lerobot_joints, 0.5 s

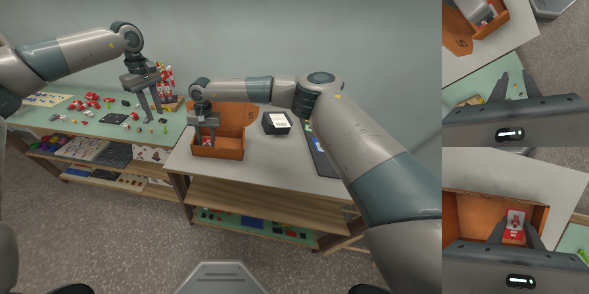R joints 95 5 -99 79 -83 83 -99, 630 68 20, 0 0 -100, 13 99 0, 47. L joints 104 40 -92 86 -80 98 -74, 667 276 161, 0 0 -100, -86 50 0, 40. Torso joints 551. Base. Head 0 45. Camera 138 2 498, 70 0 -71, 0 -100 0
{"right_j1.pos": 95.3, "right_j2.pos": 4.9, "right_j3.pos": -99.1, "right_j4.pos": 79.2, "right_j5.pos": -83.4, "right_j6.pos": 82.6, "right_j7.pos": -99.1, "right_grip.pos": 37, "left_j1.pos": 104.4, "left_j2.pos": 40.2, "left_j3.pos": -92.2, "left_j4.pos": 85.8, "left_j5.pos": -79.8, "left_j6.pos": 97.7, "left_j7.pos": -74.1, "left_grip.pos": 31, "t1.pos": 550.9, "forward.pos": 0.0, "left.pos": 0.0, "turn_left.pos": 0.0, "pan.pos": 0.1, "tilt.pos": 44.9}

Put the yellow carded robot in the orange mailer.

{"right_j1.pos": 98.5, "right_j2.pos": 5.5, "right_j3.pos": -97.1, "right_j4.pos": 79.5, "right_j5.pos": -80.9, "right_j6.pos": 85.5, "right_j7.pos": -99.4, "right_grip.pos": 37, "left_j1.pos": 104.4, "left_j2.pos": 40.3, "left_j3.pos": -92.2, "left_j4.pos": 85.9, "left_j5.pos": -79.8, "left_j6.pos": 97.7, "left_j7.pos": -74.1, "left_grip.pos": 31, "t1.pos": 551.0, "forward.pos": 0.0, "left.pos": 0.3, "turn_left.pos": 0.0, "pan.pos": 0.1, "tilt.pos": 44.9}
